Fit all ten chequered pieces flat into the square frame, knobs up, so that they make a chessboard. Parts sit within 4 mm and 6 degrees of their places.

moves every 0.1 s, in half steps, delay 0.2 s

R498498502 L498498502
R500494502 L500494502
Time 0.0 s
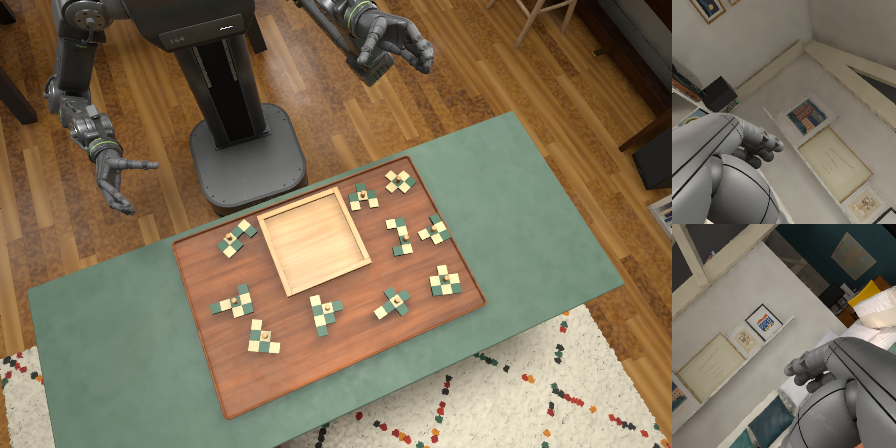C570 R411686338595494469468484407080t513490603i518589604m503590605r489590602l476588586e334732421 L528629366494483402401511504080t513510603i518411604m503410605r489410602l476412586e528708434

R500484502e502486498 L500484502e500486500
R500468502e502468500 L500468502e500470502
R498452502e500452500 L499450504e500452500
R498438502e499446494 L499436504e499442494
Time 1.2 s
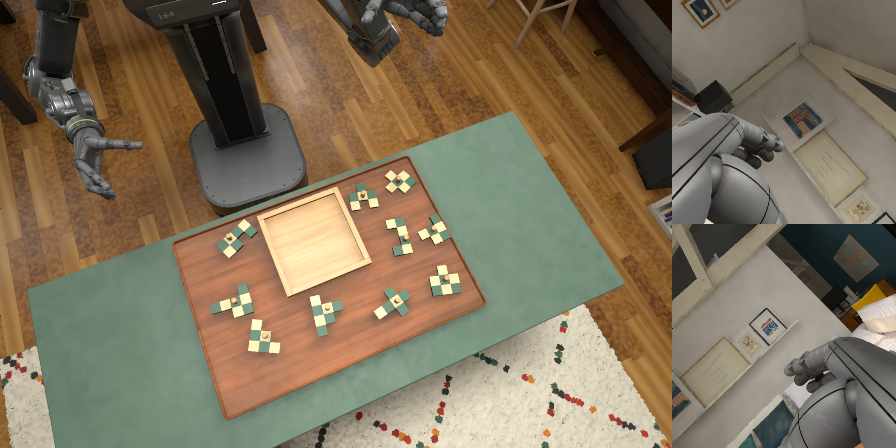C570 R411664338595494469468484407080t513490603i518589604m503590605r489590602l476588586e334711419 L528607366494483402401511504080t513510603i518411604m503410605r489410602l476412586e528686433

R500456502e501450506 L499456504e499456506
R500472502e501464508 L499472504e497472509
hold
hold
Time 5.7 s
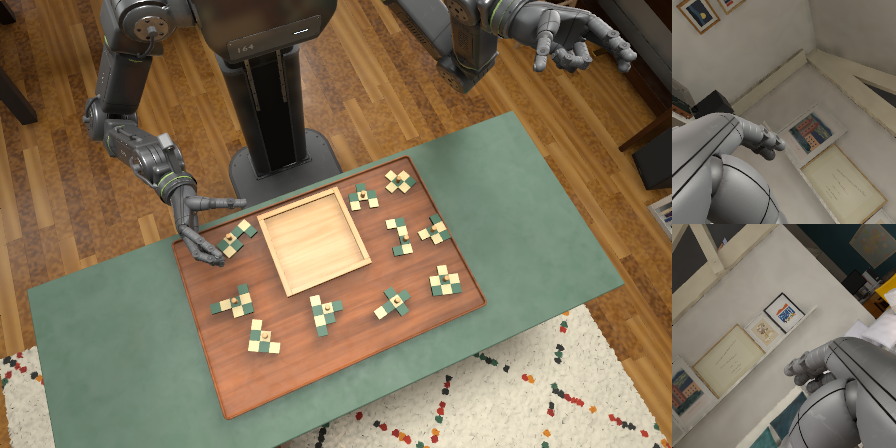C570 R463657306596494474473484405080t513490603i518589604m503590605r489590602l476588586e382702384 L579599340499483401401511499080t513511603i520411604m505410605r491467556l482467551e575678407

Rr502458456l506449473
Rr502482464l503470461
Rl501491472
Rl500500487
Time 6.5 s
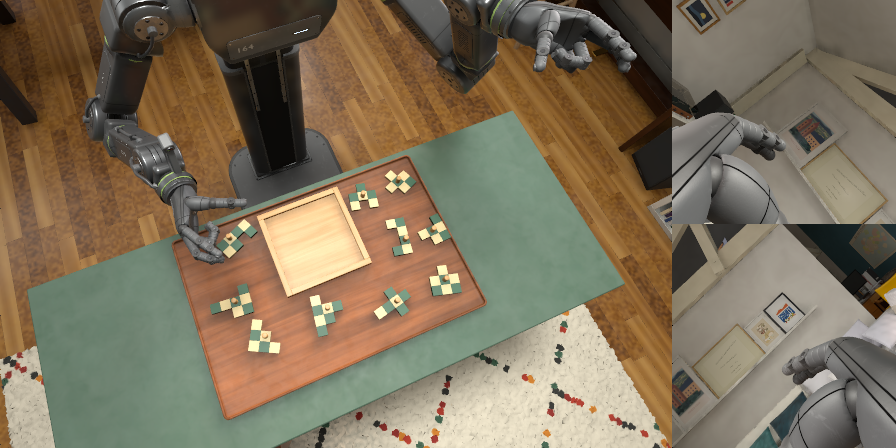C570 R463657306596494474473484405080t513490603i520587605m505589605r491534557l482532551e382702384 L579599340499483401401511499080t513510603i520412605m505411605r491467556l482468550e575678407

R561564556t500512500i500488500m500488500 L500586478527522479500t500488500i500512500m500512500e518528580
R572574564498498502500t500512500i500488500m500488500 L499596474528524477500t500488500i500512500m500512500e522520588
R575578568499496506500t500512500i500488500m500488500 L499598472530526476500t500488500i500512500m500512500
R572576564497490515500t500512500i500489500m500488500 L499600470532526476500t500488500i500511500m500512500
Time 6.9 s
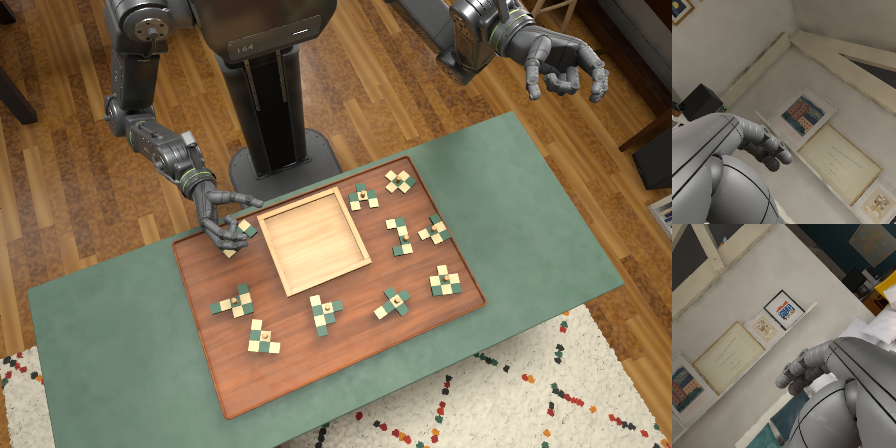C570 R471665312596494474473484405054t513505605i520570605m505574605r492534556l482533550e389707392 L578611336488496401403520511054t513495605i520430605m505426605r491467556l482468550e577682416

R565572560495484527500t500511500i500495500m500489500 L499600470532526474500t500489500i500505500m500511500
R558566555492480536500t500505500i500496500m500495500 L497600470532526474500t500495500i500504500m500505500
R556564551493478540500t500503500m500497500 L496600468532526474500t500497500m500503500
R555562549493476542500t500503499i500497499m500497499 L496600468532526476500t500497499i500503499m500502499r500500499e528466546
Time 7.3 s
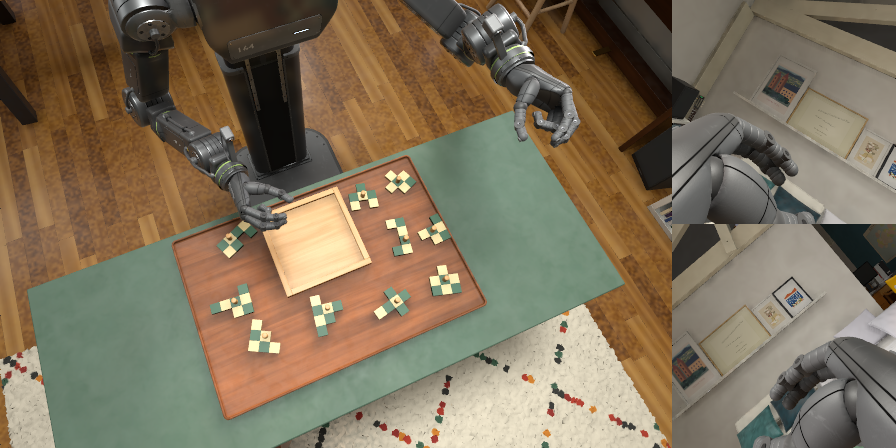C570 R485680325598506480482478404026t513519605i520558605m505558605r492534556l482533550e395711402 L578631330473519406410531532026t513481605i520442605m505442605r491467556l482468550e581683432

R555562549491476542500t501514496i499492498m500492497r500500498l500500498 L497600470532526476500t501485496i499508498m500508497r500500498l500499498
R555562549491476542500t500503500i500498500m500498500r500500499l500501500e481488440 L499600470532526474500t500496500i500501500m500502500r500500499l500499500
R555562549491476542500t501509498i500496499m500496499r500500498l500501499e491490439 L497600470532526474500t501490498i500504499m500504499r500499499l500500499
R557562549491476542500t499494502i501505501m500504502r500500501l500500501 L497598470530526474500t499507502i501496501m500496502r500500501l500500501
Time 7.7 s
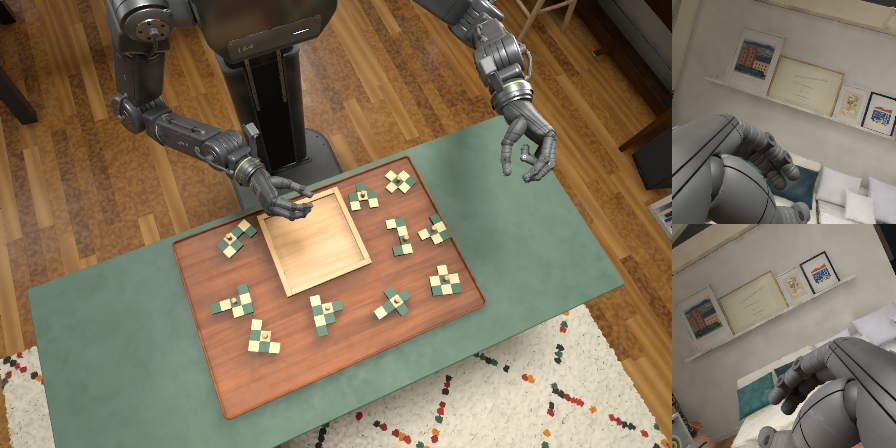C570 R494690332596526491499472404013t513527603i519552604m505553604r492534555l482533549e392709398 L577647325464538415420535549013t513472603i519448604m505447604r492467555l482467549e584679438

R557564549491474542500 L497600470532526476500m500497501r500500501
R557564549491474542500m500504501 L497600470532526476500i500496501
R555566549491476542500 L497600470532526474500t500503500
R555566549493476542500 L495598470530526474500
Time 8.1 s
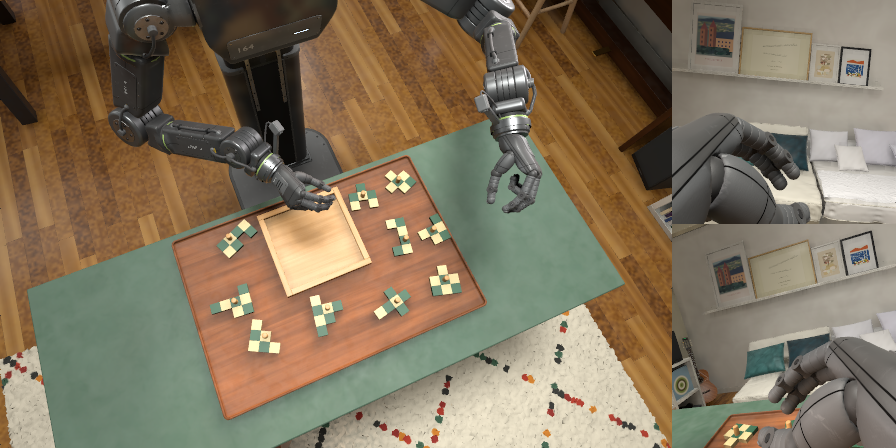C570 R504702341587548502519469407020t512523604i520556605m505556605r492534555l482533550e393709389 L577665320459558430434535567020t512477604i520444605m505444605r492466555l482467550e588673438

R555566549493476542500 L495600470530526474500
R555566547491476542500 L493602471530526474500
R555568545491476542500 L495604470530524474500
R553570546491476542500e566502460 L493610473525518481500
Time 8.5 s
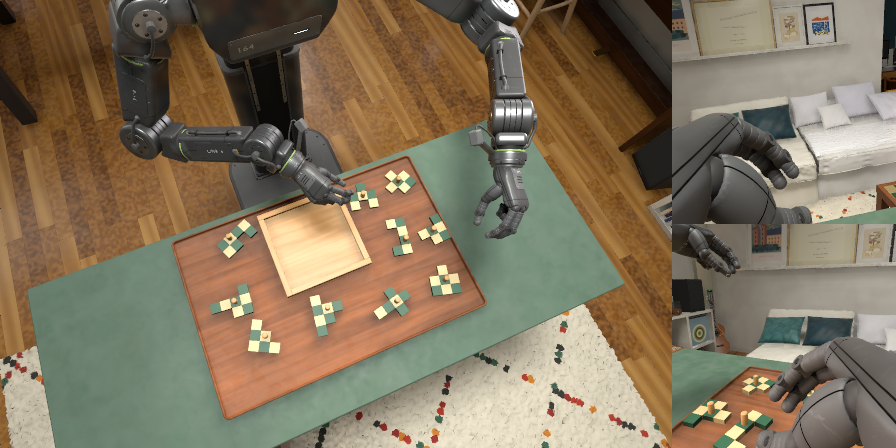C570 R513714350572568510539471413022t512522605i520557605m505557605r492534555l482533550e399709381 L577684315459575448451530582022t512478604i520444605m505443605r492466555l482467550e588671432

R550574544493478540500e567500466 L493618473514510489500
R541572537493482532500 L494626475
R530566529 L494630477
R517550517 L494626479500500498500
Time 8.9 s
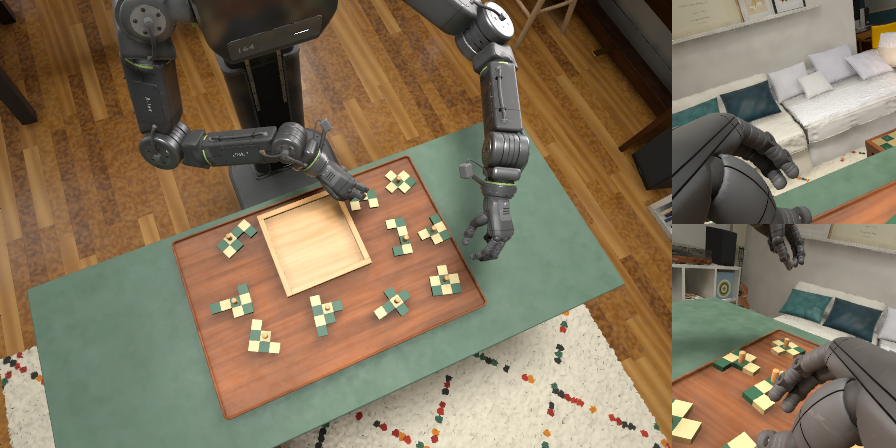C570 R522727357552584514556479420022t512522605i520557605m505557605r492534555l482533550e410710375 L576704311463585462462523590022t513478604i520444605m505443605r492466555l482467550e585673424

L495622483
R501510504 L496606487
L497588492
L498560498
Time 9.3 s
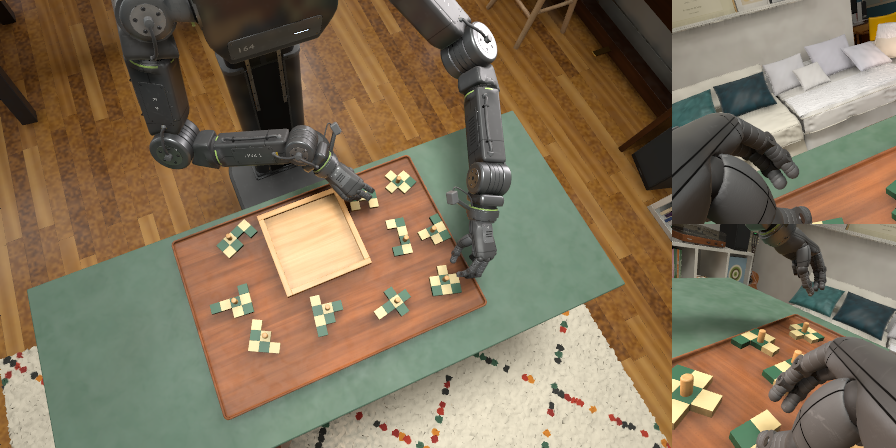C570 R525735360547587515560481422022t512522605i520557605m505557605r492534555l482533550e415711376 L576725307462585463463523590022t513478604i520444605m505443605r492466555l482467550e579681418

L498530500
hold
hold
hold
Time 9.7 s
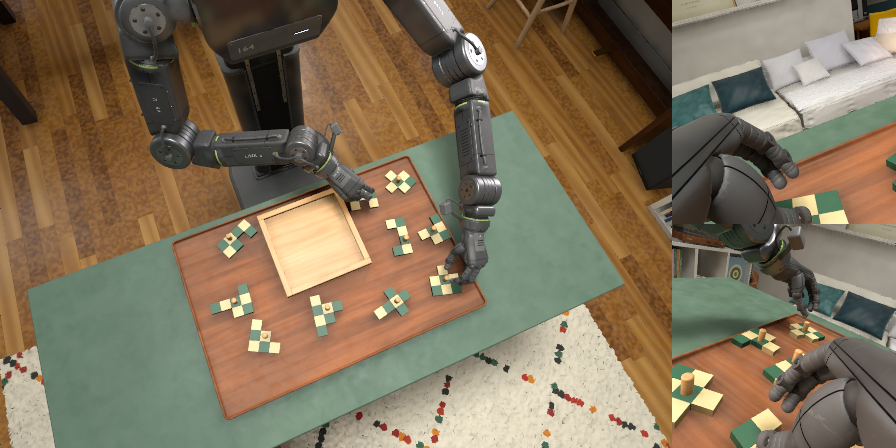C570 R525735360547587515560481422022t512522605i520557605m505557605r492534555l482533550e415711376 L576735306463585463462523590022t513478604i520444605m505443605r492466555l482467550e574685415

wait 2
R496498501 L496496501
L494494501
hold
L496496503
hold
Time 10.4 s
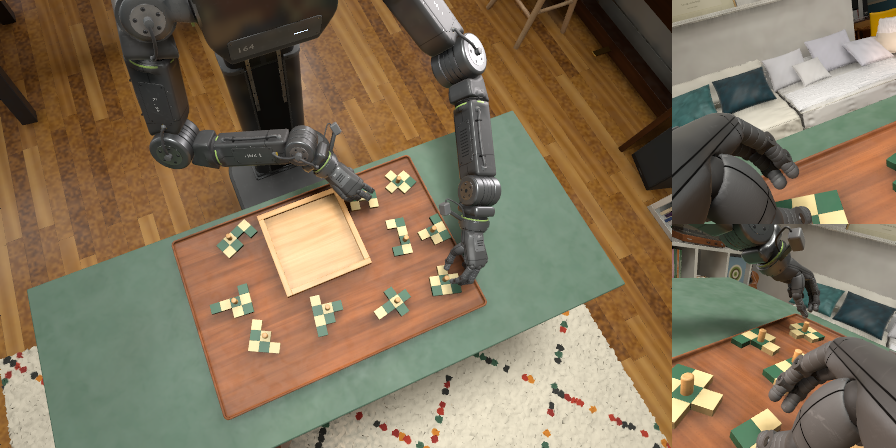C570 R525735360547587515560481422022t512522605i520557605m505557605r492534555l482533550e415711376 L575735306463585463462523590022t513478604i520444605m505443605r492466555l482467550e574685415

hold
R498502500t500502500m500499500
R496522499t500506500i500495500m500495500
R496540499t500506500
R496546499t500506500i500495500m500495500
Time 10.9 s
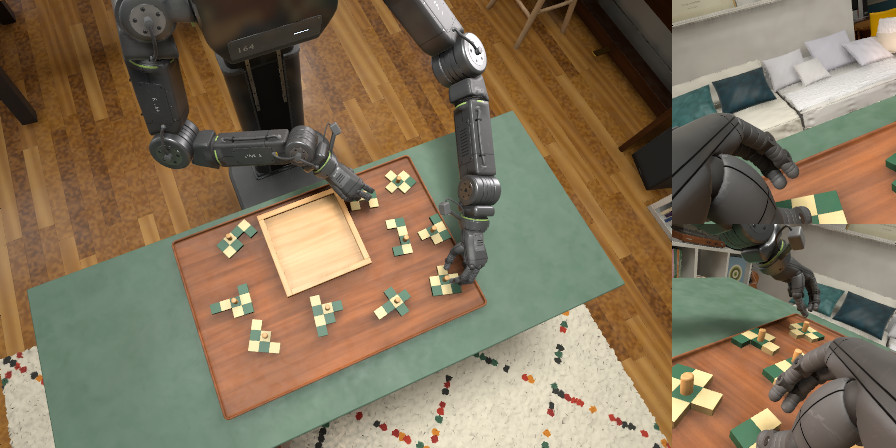C570 R525736360547587515560481422021t512523605i520557605m505556605r492534555l482533550e415711376 L575735306463585463462523590022t513478604i520444605m505443605r492466555l482467550e574685415

R498538498t500505500i500495500m500495500
R498522500t500505500i500495500m500495500
R498512500t500506500i499495500m500495500
Rt500504498i499498499m500499499
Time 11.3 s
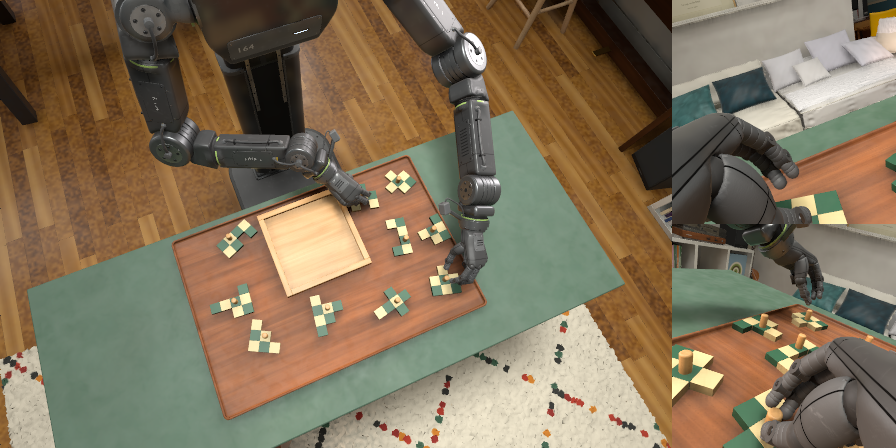C570 R525743360547587515560481422008t512530605i521550606m505550606r492534555l482533550e415712378 L575735306463585463462523590022t513478604i520444605m505443605r492466555l482467550e574685415

Rt500503498r500500499l500500499
Rr500500498
R498498502l500500498
hold
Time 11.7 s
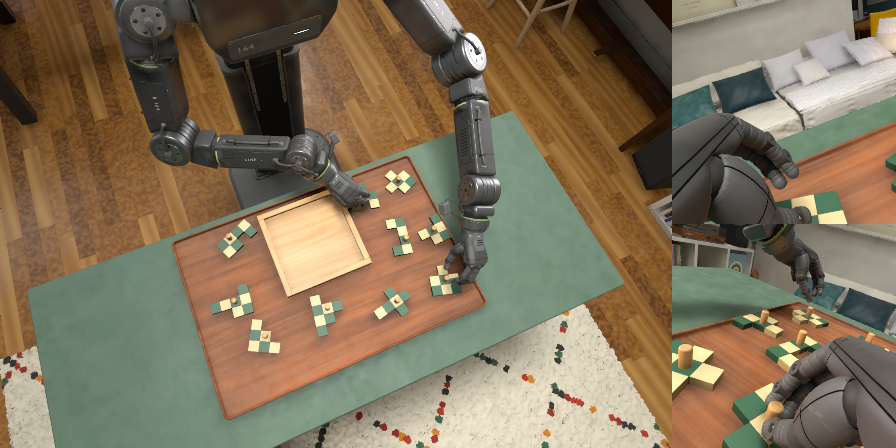C570 R525744360547587515560481422006t512531604i520550605m505549605r492534555l482533549e415712378 L575735306463585463462523590022t513478604i520444605m505443605r492466555l482467550e574685415

R498494502
R498474500
R494450499500498500500
R476428490499494504500
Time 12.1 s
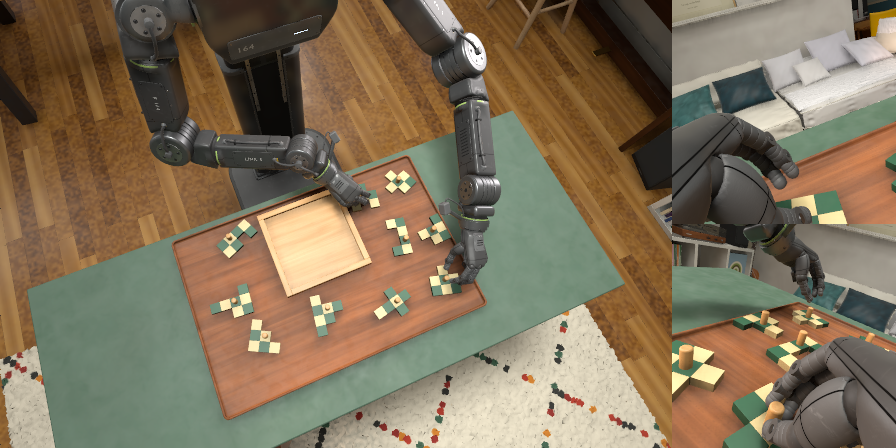C570 R525743360547587515560481422006t512531604i520550605m505549605r492534554l482533548e415712379 L575735306463585463462523590022t513478604i520444605m505443605r492466555l482467550e574685415

R454420480499488506500e462470436
R423438467497482509500e432454425
R399464457498480511500e406442425
R386490451496480511500e393432436
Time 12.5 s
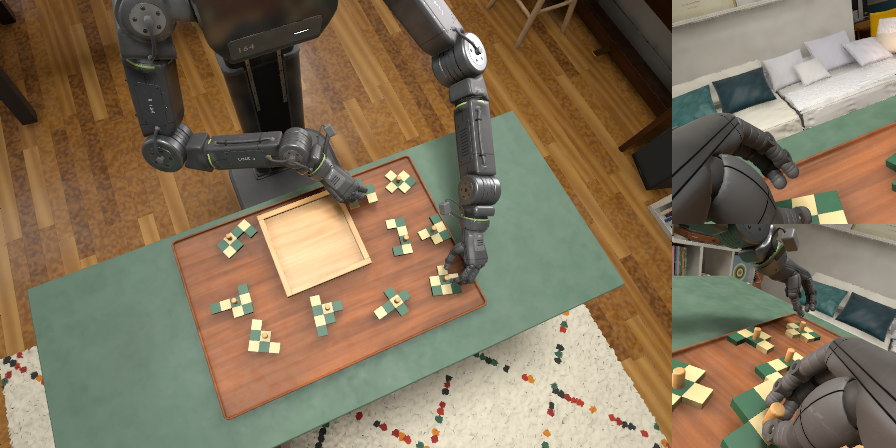C570 R520732358544588516564482425007t512530604i520550605m505549605r492534554l482533548e412710373 L575735306463585463462523590022t513478604i520444605m505443605r492466555l482467550e574685415

R388508451495480509500
R410524461497482509500
R436534473497488507500
R465528486499492504500
